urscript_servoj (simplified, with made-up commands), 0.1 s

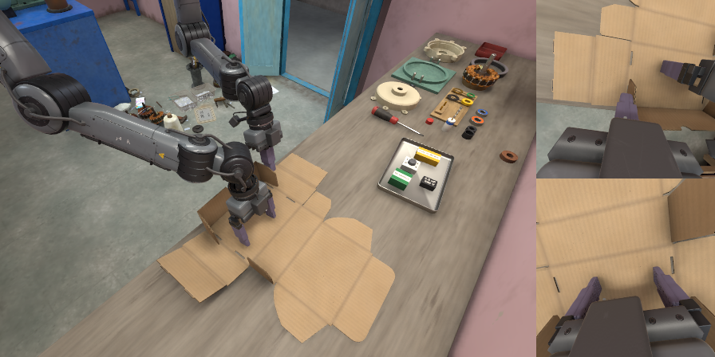R joints 31 -2 -38 53 -20 -64 52, 580 -23 798, 28 2 -96, 7 -100 0, 94. L joints -1 -2 -16 96 10 -74 6, 492 117 849, 35 -9 -93, 0 -99 10, 0. Torso joints 535. Base. Camera 827 -270 1409, -42 48 -77, 74 68 2
right: servoj([0.5395, -0.0292, -0.6648, 0.9229, -0.3471, -1.1111, 0.9059])
right: rq_move(0)
left: servoj([-0.0119, -0.0428, -0.2745, 1.6677, 0.1677, -1.2911, 0.1112])
left: rq_move(255)
set_torso([0.535])
set_base([0.000, 0.000, 0.0000])

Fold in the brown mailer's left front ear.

right: servoj([0.5350, -0.0321, -0.6783, 0.8976, -0.3343, -1.0839, 0.9050])
left: servoj([-0.0421, -0.0716, -0.3012, 1.6680, 0.1283, -1.2128, 0.0895])
set_torso([0.534])
set_base([0.000, 0.000, 0.0001])
